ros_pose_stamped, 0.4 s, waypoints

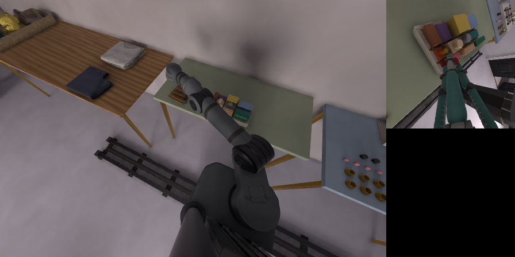R 532 328 93, 25 -66 -70, 27 -65 71, 27. Base. Camera -2 196 756, 42 20 -89, 43 -90 0
pose: {position: {x: 0.5323, y: 0.3282, z: 0.0931}, orientation: {x: 0.906, y: 0.176, z: 0.065, w: 0.379}}
gripper: {position: 0.0274}
base: {forward: 0.0000, left: 0.0000, turn_left: 0.000}

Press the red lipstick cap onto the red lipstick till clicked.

pose: {position: {x: 0.5328, y: 0.3296, z: 0.0861}, orientation: {x: 0.907, y: 0.177, z: 0.066, w: 0.377}}
gripper: {position: 0.0202}
